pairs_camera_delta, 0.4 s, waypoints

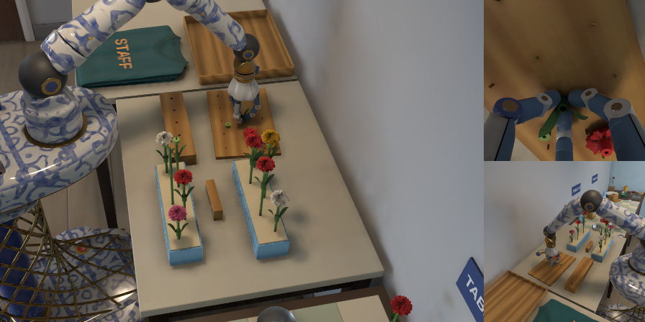R 0 -135 1798, -4 69 72, 61 59 -53, 12, tips 0 -14 147, 12 7 147, -12 7 147. Base. Camera 1225, 4 -70 -72

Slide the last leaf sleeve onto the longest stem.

position x=+0 y=-3 z=-4 rotation rx=-0.5 ry=+0.0 rz=-0.1 grip=-12 thumb thumb_x=+0 thumb_y=+4 thumb_z=-2 index index_x=-6 index_y=-3 index_z=-3 middle middle_x=+6 middle_y=-3 middle_z=-3 | base forward=+0 left=+0 turn_left=+0.0
